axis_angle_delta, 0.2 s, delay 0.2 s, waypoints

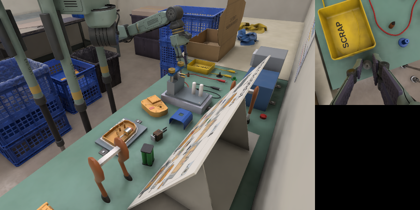R 555 211 30, 27 -22 -94, -63 -78 0, 22. Base. Camera 675 -786 461, -22 78 -58, 97 25 -3

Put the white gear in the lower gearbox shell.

position: 0.0 0.0 0.1; rotation: 0.21 0.02 0.98 0.6; gripper: 0.7
base: 0.0 0.0 0.0
